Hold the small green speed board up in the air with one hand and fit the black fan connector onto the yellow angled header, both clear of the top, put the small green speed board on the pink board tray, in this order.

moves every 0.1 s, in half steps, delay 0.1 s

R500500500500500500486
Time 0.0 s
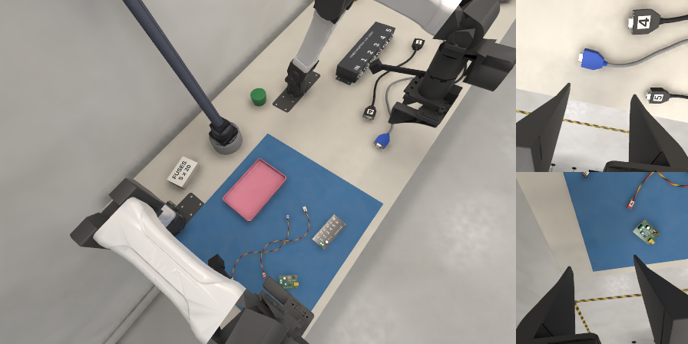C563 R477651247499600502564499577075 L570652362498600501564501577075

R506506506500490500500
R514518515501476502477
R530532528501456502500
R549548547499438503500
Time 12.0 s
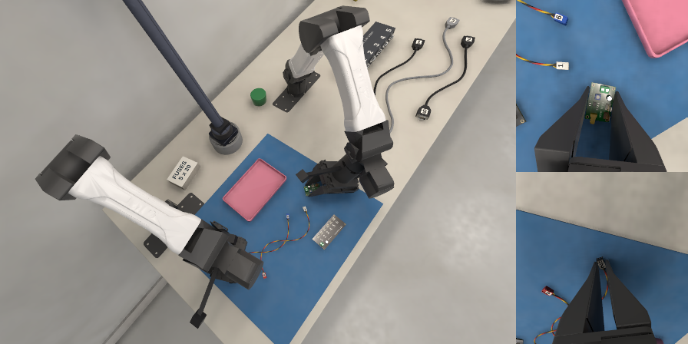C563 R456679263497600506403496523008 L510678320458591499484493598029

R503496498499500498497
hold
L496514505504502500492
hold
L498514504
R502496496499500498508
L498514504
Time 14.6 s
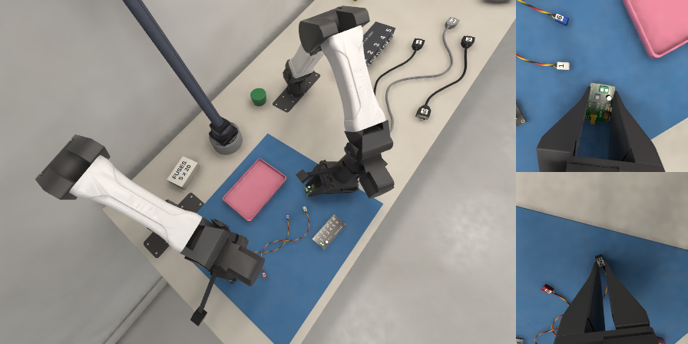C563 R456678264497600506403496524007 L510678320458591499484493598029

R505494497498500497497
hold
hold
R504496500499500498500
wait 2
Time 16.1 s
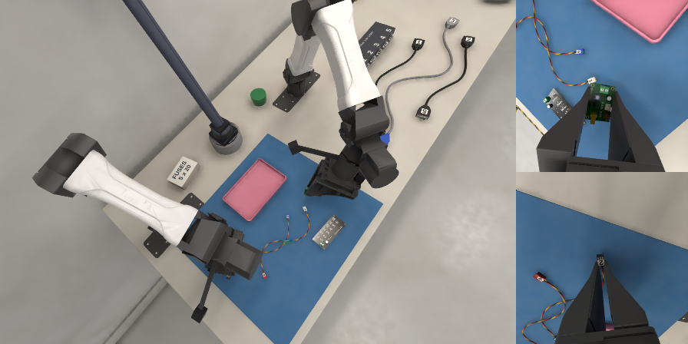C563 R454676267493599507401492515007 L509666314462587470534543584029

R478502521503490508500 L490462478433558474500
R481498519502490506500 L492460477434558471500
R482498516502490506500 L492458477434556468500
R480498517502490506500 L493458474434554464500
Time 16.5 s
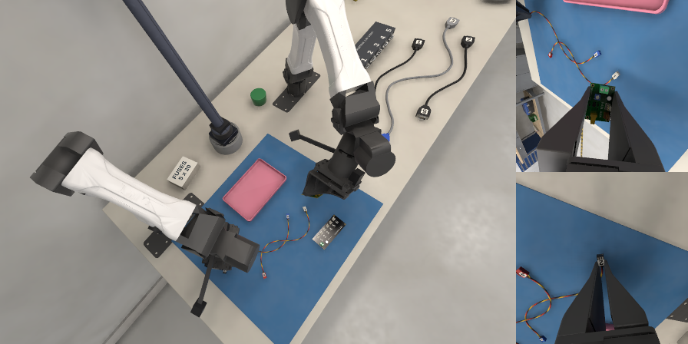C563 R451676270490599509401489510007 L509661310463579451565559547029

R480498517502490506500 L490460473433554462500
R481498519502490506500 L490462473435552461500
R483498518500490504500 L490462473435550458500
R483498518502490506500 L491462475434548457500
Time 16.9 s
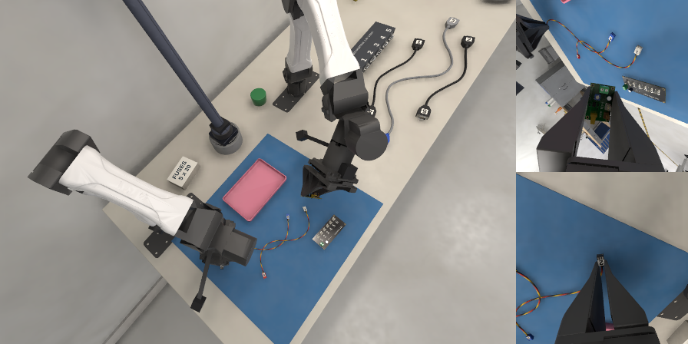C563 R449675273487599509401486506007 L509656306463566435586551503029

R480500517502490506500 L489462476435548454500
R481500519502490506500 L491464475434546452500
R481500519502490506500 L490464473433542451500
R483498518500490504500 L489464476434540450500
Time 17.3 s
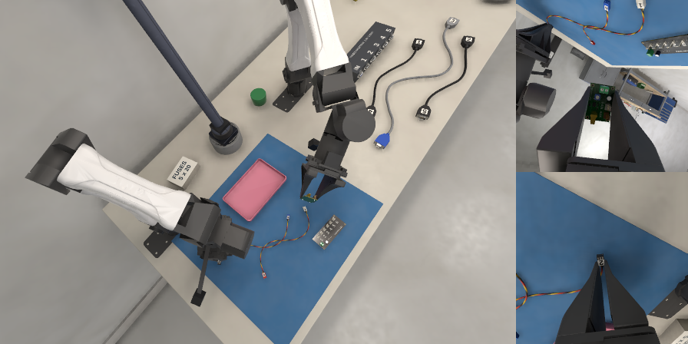C563 R447675275484598510401484502007 L508651302461552424592524470029

R483498518500490504500 L489464476433538448500
R481500519502490506500 L489464476432536446500
R481500519502492506500 L489468479434532445500
R480500517502492506500 L489478479435530444500
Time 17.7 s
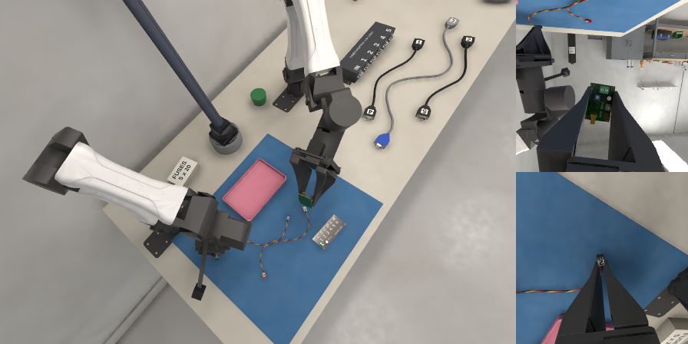C563 R445675279481598510402482496007 L507646296457532415582475449029

R480500517502492506500 L490488480435528444500
R481500519502492506500 L490488480435524444500
R482500521502492506500 L491492482435522444500
R482500521502494506500 L490494488438520447500
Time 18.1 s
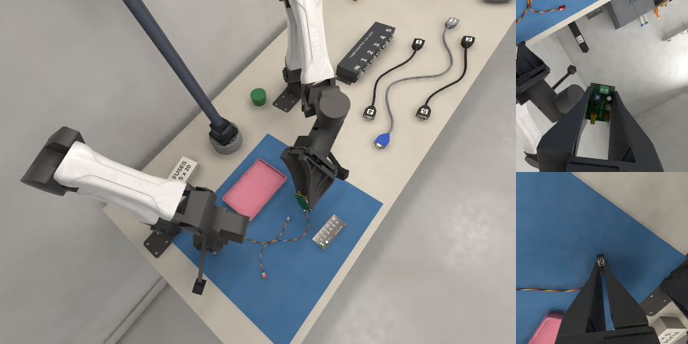C563 R443675281479597509403479491007 L507643293454514412560432457029

R481500519502494506500 L490496492441516450500
R485500517502496506500 L491498497451512458500
R488500515503496505500 L494498499459508467500
R490500511502498503500 L494500502474506479500
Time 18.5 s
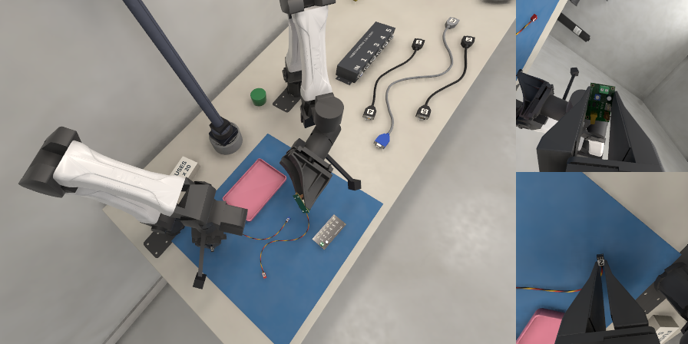C563 R441675283476597509403477488007 L507641291450500414537409478029

hold
hold
hold
R517478501
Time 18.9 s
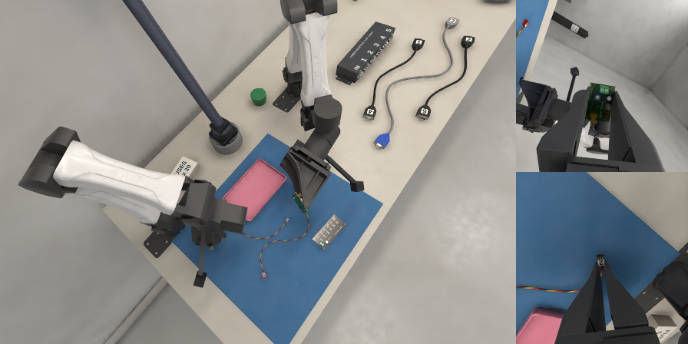C563 R441675284475596509404477487007 L506641291449498414532407483029

R544454495503504493500
R580426491505512468500
R603410493510520439500
R605404501514524422500 L497508502
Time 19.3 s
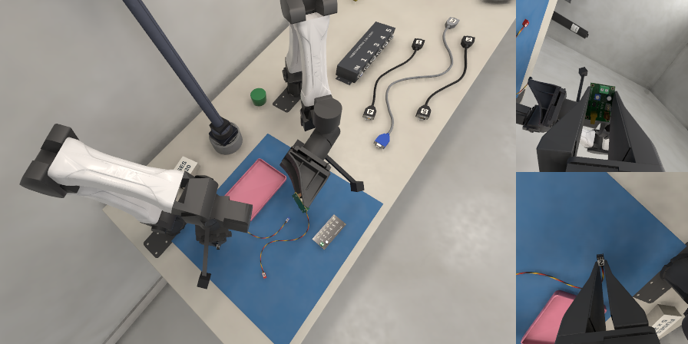C563 R449668283485598512402486490007 L506641291449498414532407483029

R604404509519524414500
R598414523522520417500
R597424533526514419500
R599428543529506419500
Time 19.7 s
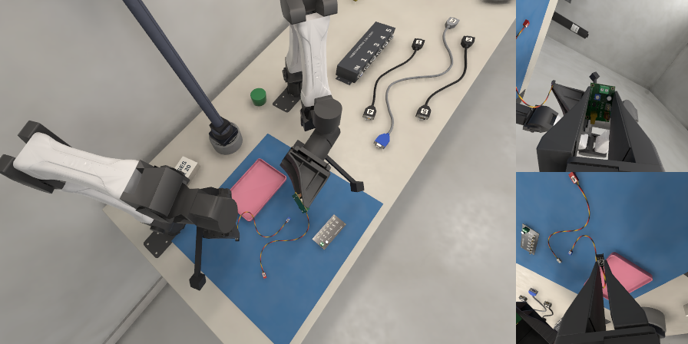C563 R468651287539589524408539505007 L506641291449498414532407483029

R597432551529498419500
R593434556529492419500
R591436560526486419500
R579444563524478423500
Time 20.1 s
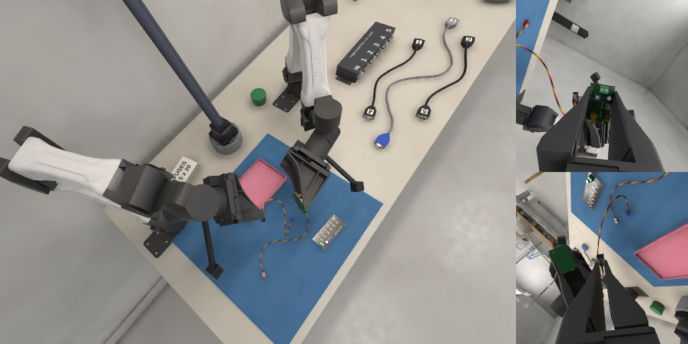C563 R485640296573556539436575513007 L506641291449498414532407483029

R561456561518476429500
R537476550514476444500
R518492539511480457500
R505500526505486475500
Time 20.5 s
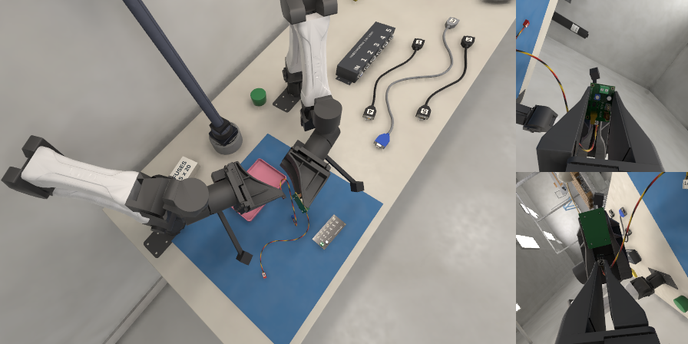C563 R493634303582526551462591515007 L506641291449498414532407483029

R498504516
R498506508502496496500
hold
hold
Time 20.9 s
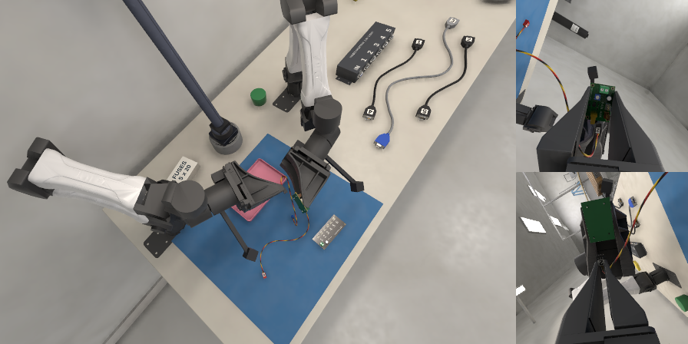C563 R494634305582518554470594515007 L506641291449498414532407483029

R500510507501496502500
R505516508502496503500
R511522510503496505500
R516522511
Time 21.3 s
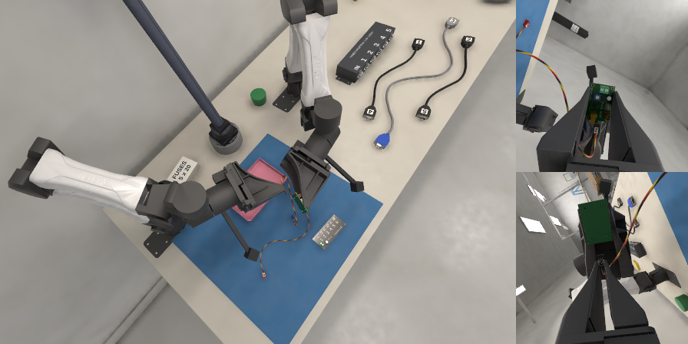C563 R495635305581519555468594515007 L506641291449498414532407483029

R515520509
R514516510
hold
hold
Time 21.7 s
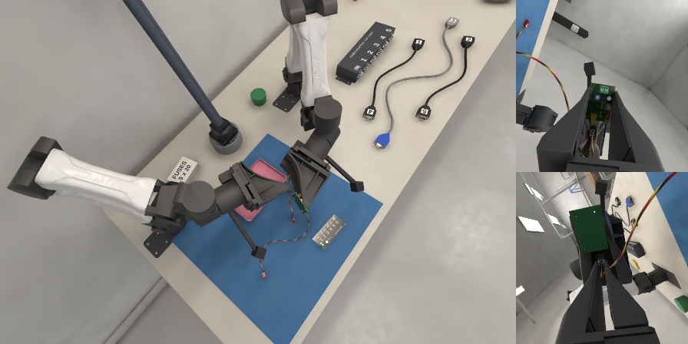C563 R497637307581519556468593515007 L506641291449498414532407483029

R501508502
hold
L497506502500502500500
R500506500505502504500 L497506502502502503500
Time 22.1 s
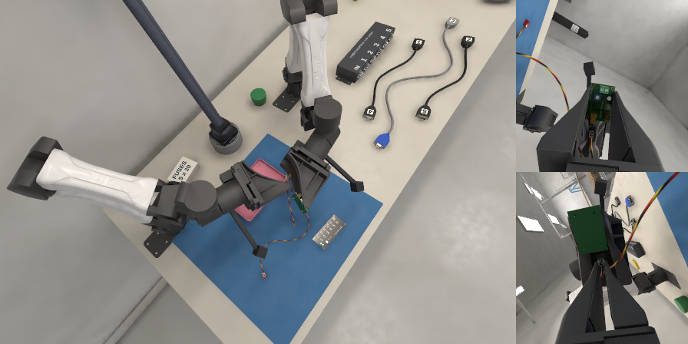C563 R497637307580519556468593515007 L506641291449498414532407483029

R500508500506502506500 L494506502504502507500
R500506500506502506500
hold
hold
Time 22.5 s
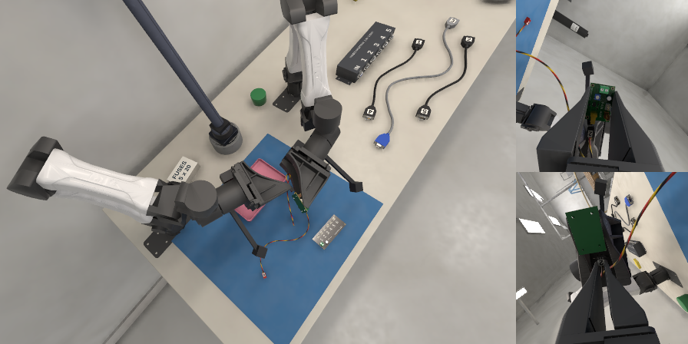C563 R497638307580519556466592518007 L506641291449498414535408481029

R500504500501502502500
R502502499
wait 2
R502502496501504502500 L496498500498502501500
R503500491500504500500 L493492500497504499500
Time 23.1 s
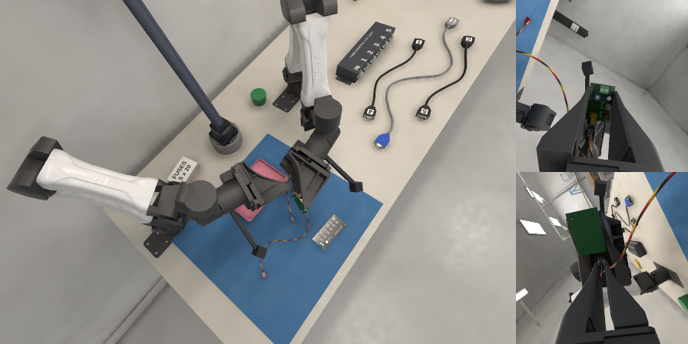C563 R497638307581519556466592518007 L506641291449498414535408481029

R505500490498506501500 L493490500
R504502488498506501500 L488490500496506500500
R505504482498508501500 L485486503494508499500
R506506480498510504500 L482482505
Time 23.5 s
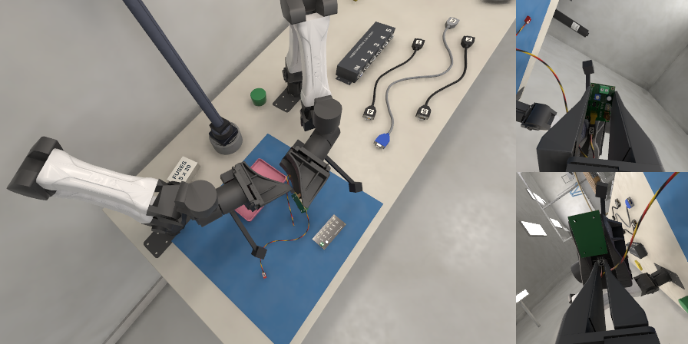C563 R498638306582519554466592518007 L505641291448498415535408481029

R506508480498512504500 L482482505492510498500
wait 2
R507516460497522507500 L463472509489518498500
R509524440494532509500 L444462517486526497500
R509532418491544513500 L428454525482536495500
R508538397488554515500 L409446532478544495500
R505546375486564519500 L394436542474552493500
R504554355485576521500 L379428552471560492500
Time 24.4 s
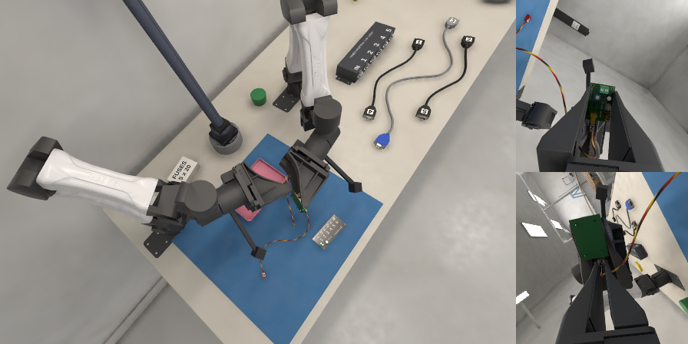C563 R498638304583520552466592519007 L504641292446497416534408481029

R498562335483586525500 L362422563467570490500
R494568321480592527500 L352418569466576488500
R492566317480594527500 L349418571465576487500
hold
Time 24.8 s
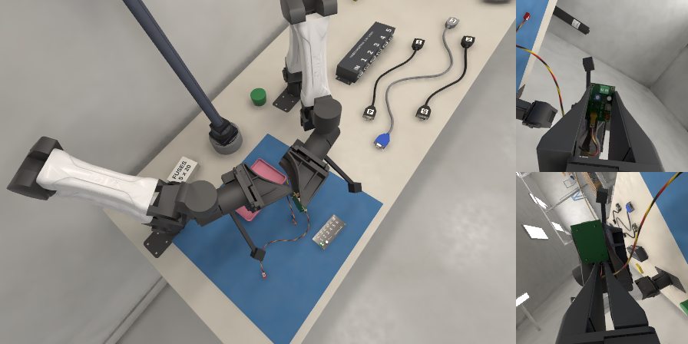C563 R499639303584521550466592519007 L504640292445496417534408482029

hold
hold
R497550355484576520500 L375432554473562491500
R502538389488558515500 L403444538478548492500
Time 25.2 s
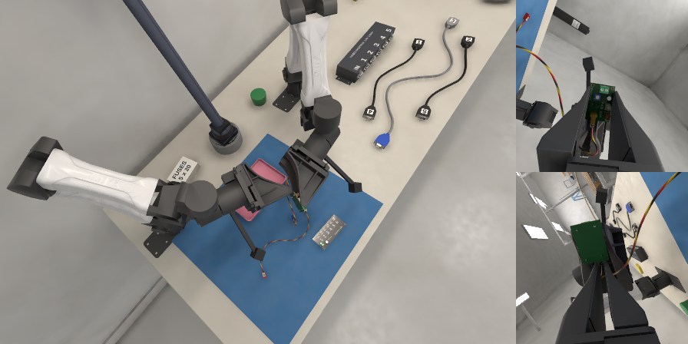C563 R499639303584521550466592519007 L504640292445496416534408482029

R505530423493540512500 L432458524485534495500
R505518456497522507500 L460472512489518498500
R501506487499506503500 L487484501496506500500
R498496511502494499500 L508496495500496500500
R496490527503486498500 L523502492501488502500
R494486535504482495500 L531508489504486502500
R493486533504482495500 L530508490504486502500
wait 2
R498492516502492499500 L511498495500494500500
R501496502500498500508 L499492498497500499500
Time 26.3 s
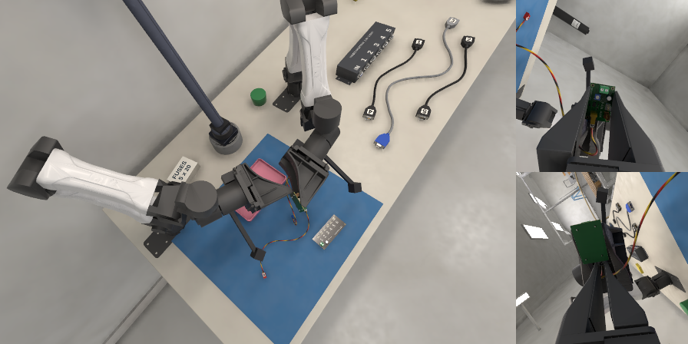C563 R498638305582520553466592519007 L505641291448498415534408481029

R502498499500500500500 L496490498
L499490498497500499500
hold
hold
hold
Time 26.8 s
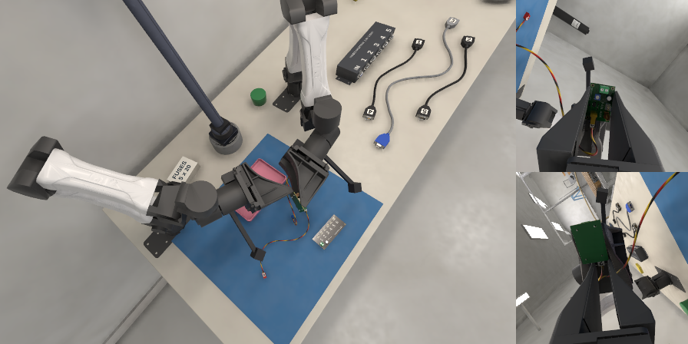C563 R498638305583520553466592519015 L505641291447497415534408481029

R490498495500500500500
R476500489 L501492497
R465498482
R458500475501502502500 L501492502501500502500
R461504458502512503500 L505492518514500510500
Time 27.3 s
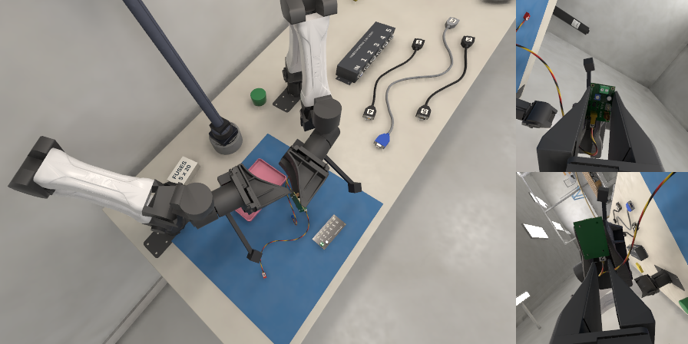C563 R495637302583519552467593519015 L505641291447497415534408481029

R469506437503524505500 L507492541529500522500
R478502410502530503500 L512484566546498535500
R484496387502534503500 L515482583560496545500
R485490367500536500500 L514476588569492551500
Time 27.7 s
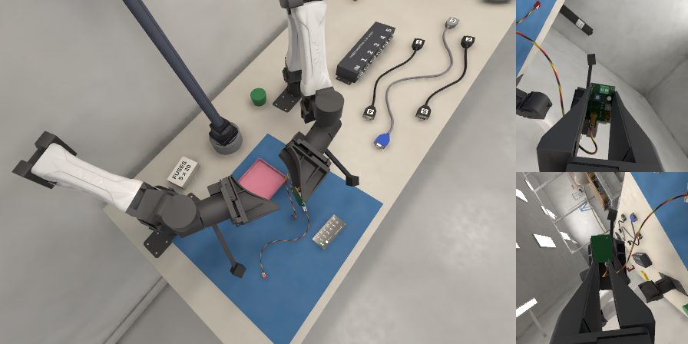C563 R490636290589520540469592524015 L506639298447506415546418466029

R489482364499538498500 L510474586571490552500
R490484381499536498500 L506472579572488549500
R494486409499532498500 L504472576571486547500
R496490443499522498500 L503478574569480544500
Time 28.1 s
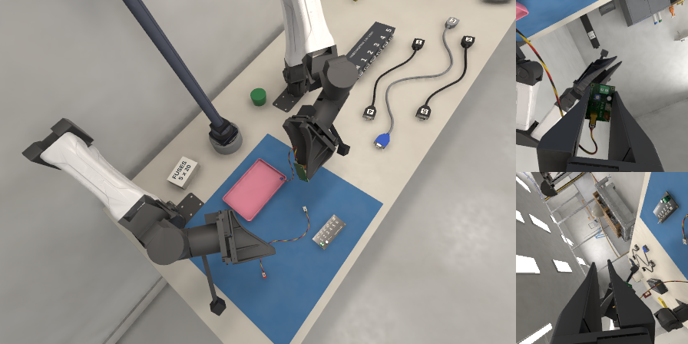C563 R488636269596521519474591531015 L508637312448526419568456442029

L501482571570476543500
L496492564574474541500
L493500559575472539500
L486504552575470535500
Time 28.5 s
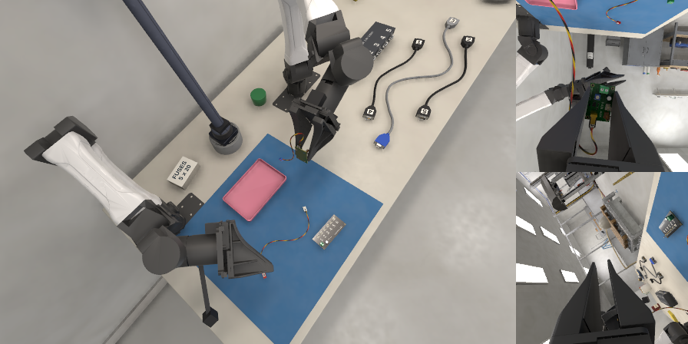C563 R488636265597521513476591533015 L507637325448547428582502442029

L480510546576468532500
L477512541573466529500
L471514536574466526500
L467516531573464522500
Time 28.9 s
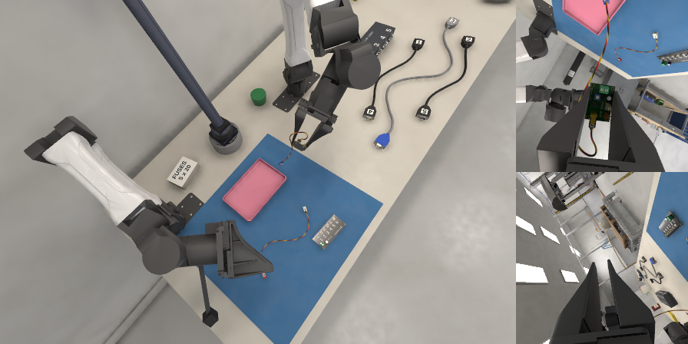C563 R488636265597521513476591533015 L504639333449565444586539467029

L466520524573462517500
L461526518571460514500
L457532511571458511500
L453536504571458507500
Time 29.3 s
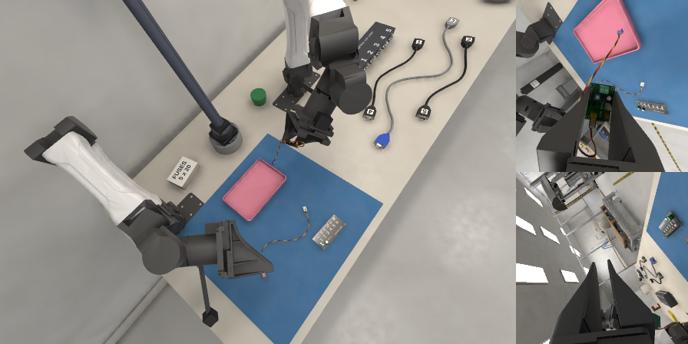C563 R488636265597521513476591533015 L498643337452580464584554508029

L448542498570456502500
L442548492569456496500
L438556485567456493500
L433562477567456490500
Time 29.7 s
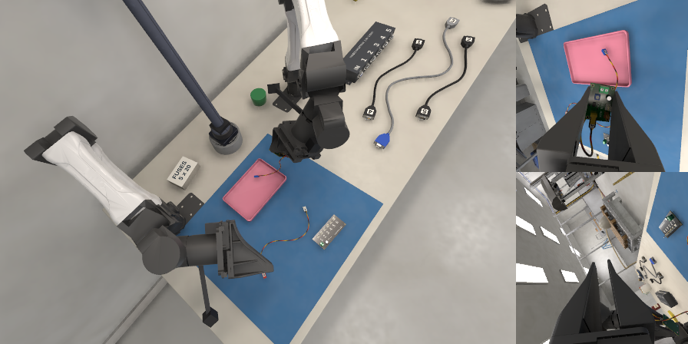C563 R488636265597521513476591533015 L490649338456588484576546545029

L427568468567456486500
L425572465563458483500
L426572462556462480500
L435566466547468481500
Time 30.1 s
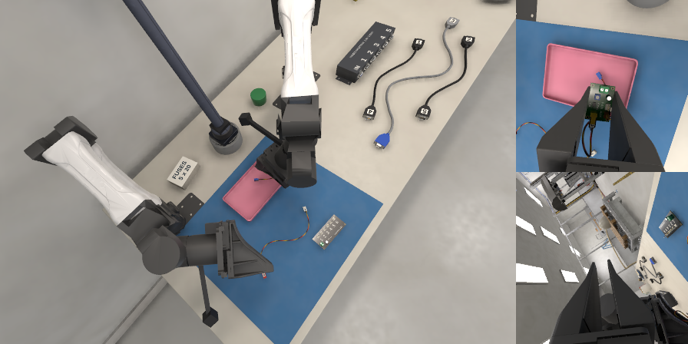C563 R488636265597521513476591533015 L477661332463592512560514578029

L448554471537476483500
L466538481524484489500
hold
hold
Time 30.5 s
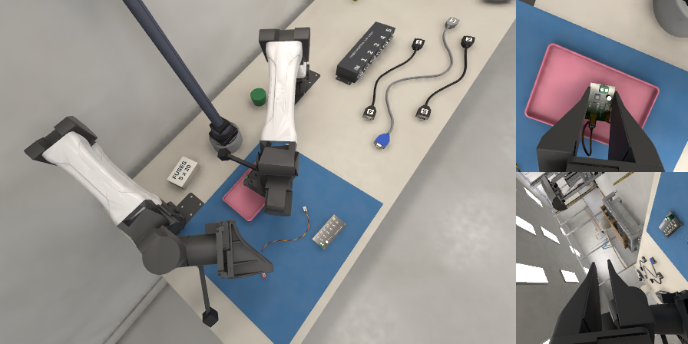C563 R488636265597521513476591533015 L469669328468591525549494587029

hold
hold
hold
hold
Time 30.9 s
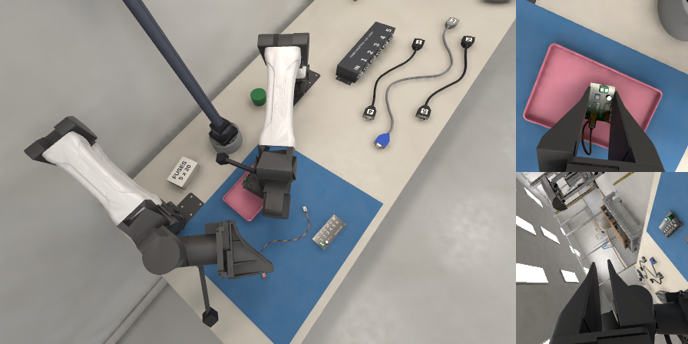C563 R488636265597521513476591533015 L469669327468591525549493587029

hold
hold
hold
hold
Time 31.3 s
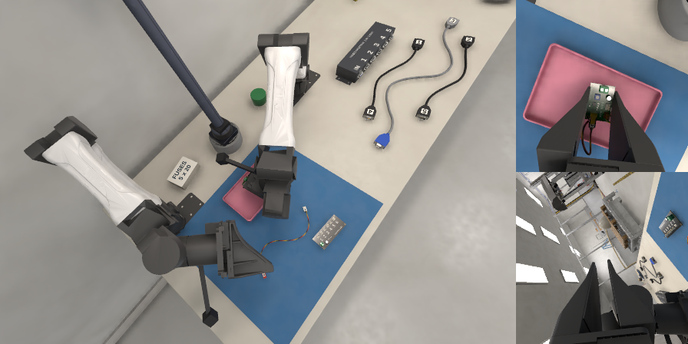C563 R488636265597521513476591533015 L469669327468591525549493587029

hold
L502480499496494505500
L509454499490486511500
L517420504483480518500
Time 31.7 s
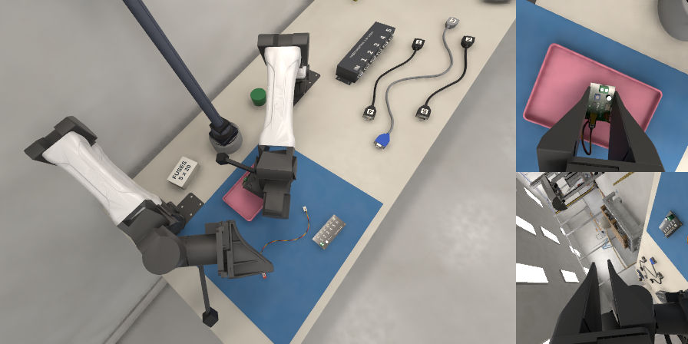C563 R488636265597521513476591533015 L469669327467591525548493588029

L529394508479476523500
L540382510477476524500
L545384514479478523500
L551392517481480522500
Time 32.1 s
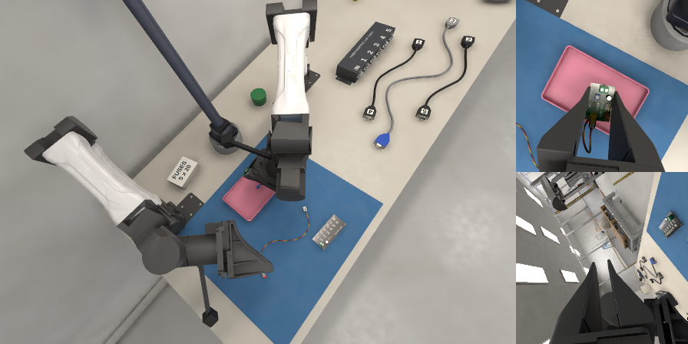C563 R488636265597521513476591533015 L474653328454588509536510593029

L556398516480480520500
L563396512474478519500
L567394504471478518500
L569400501470480517500
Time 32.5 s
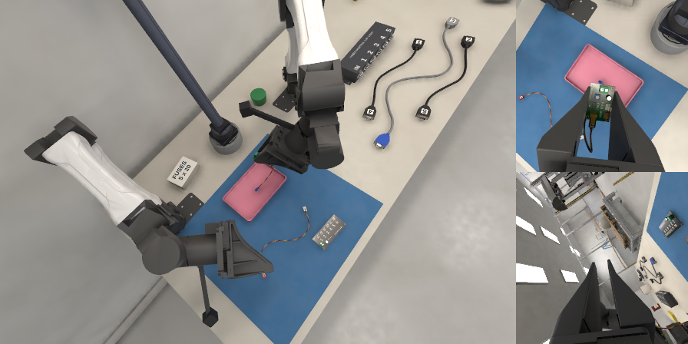C563 R488636265597521513476591533015 L484636329444583491522525594029

L568412499471482514500
L562426496470484512500
L552440492472486508500
L534456494
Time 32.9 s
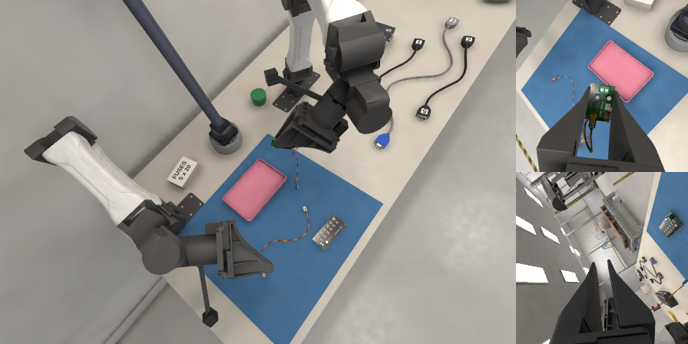C563 R488636265597521513476591533015 L495624329440576473510540591029

L518472495487496501500
hold
hold
hold
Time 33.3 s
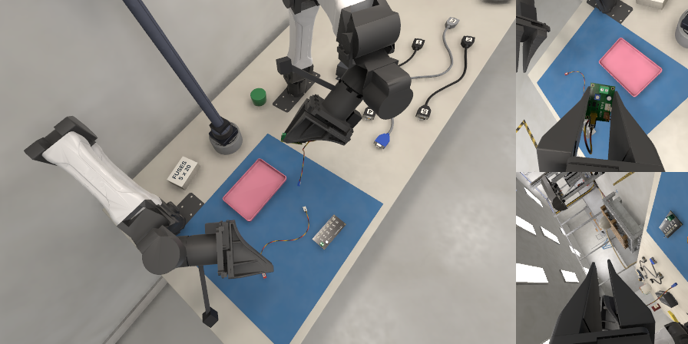C563 R488636265597521513476591533015 L499622328440574468507544590029

hold
hold
hold
hold
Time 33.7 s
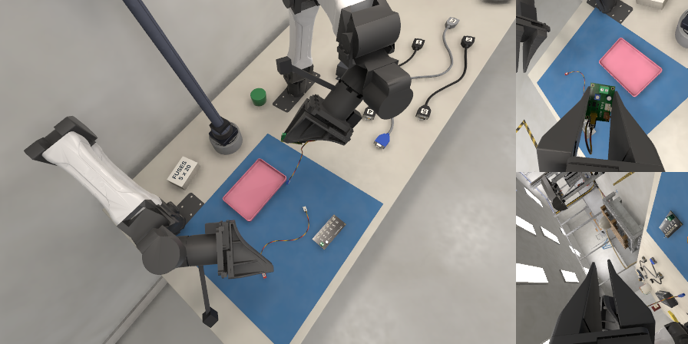C563 R488636265597521513476591533015 L499622328440574468507544590029

hold
hold
hold
hold
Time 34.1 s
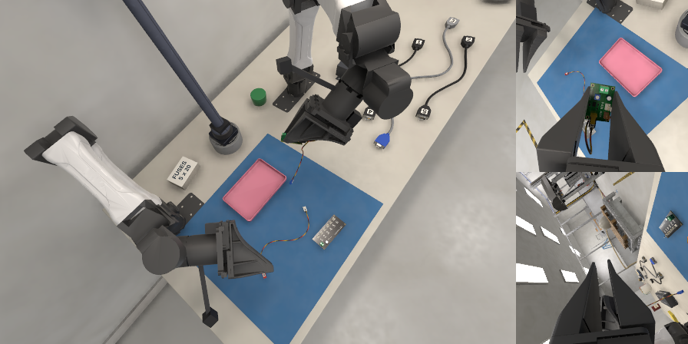C563 R488636265597521513476591533015 L499622328440574468507544590029

hold
hold
hold
hold
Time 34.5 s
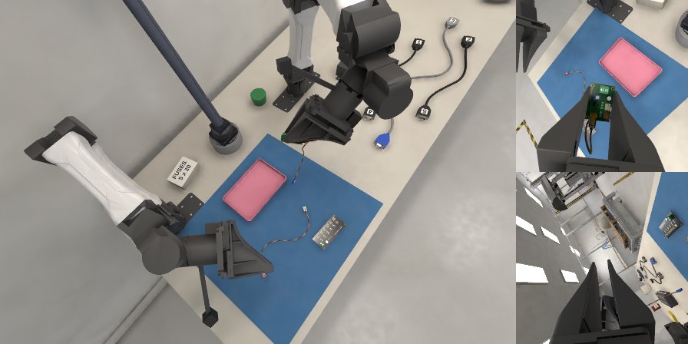C563 R488636265597521513476591533015 L499622328440574468507544590029

hold
L503510505494500502500
L505540511496500500500
L497578518502502499500
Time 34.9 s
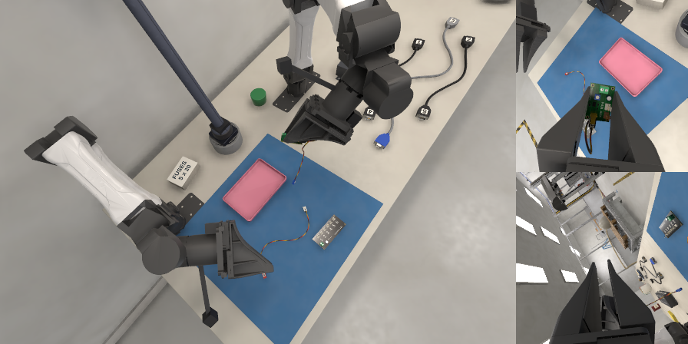C563 R488636265597521513476591533015 L499623328440574468507545589029

L484602520511506498500
L467612512520508494500
L447610503528510492500
L426600486531512489500
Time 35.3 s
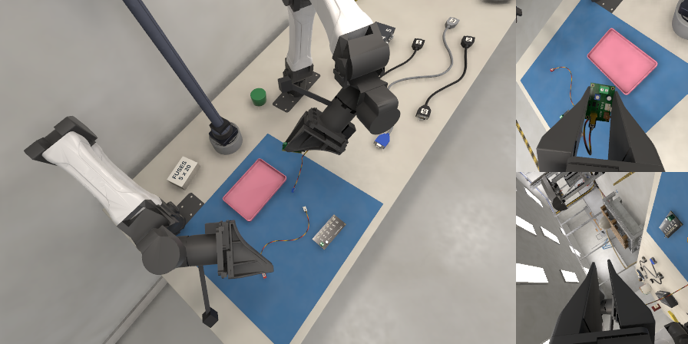C563 R488636265597521513476591533015 L496639330441577474510538592029

L415586476530514488500
L408576476531514485500
L406566475531514482500
L403562472527514480500
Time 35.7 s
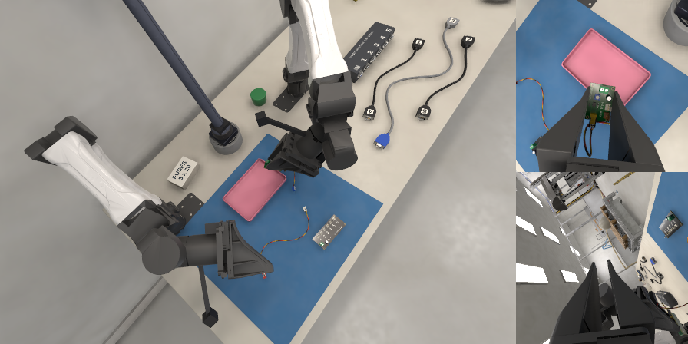C563 R488636265597521513476591533015 L482653327445583494519520596029

L402562470526514478500
L412570474524514478500
L425574477524512478500
L447572484520512480500
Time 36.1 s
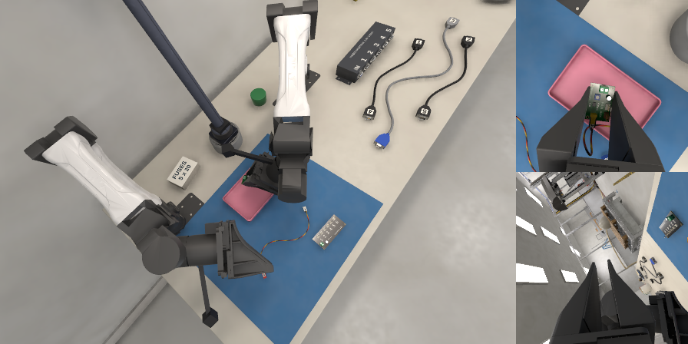C563 R488636265597521513476591533015 L467663322456589510528503596029

L466562491515510483500
L482542497
hold
hold
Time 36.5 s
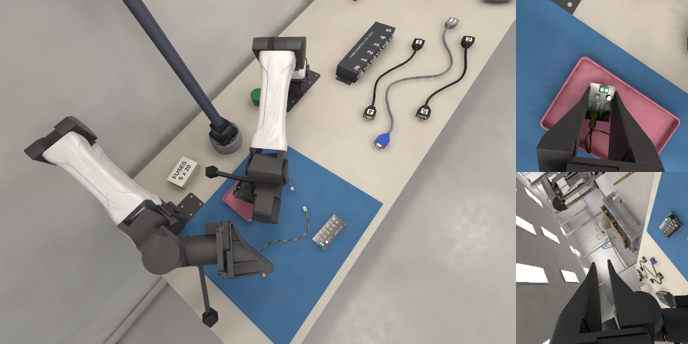C563 R488636265597521513476591533015 L461672321464591519533493594029

hold
hold
L495522496
L494536494
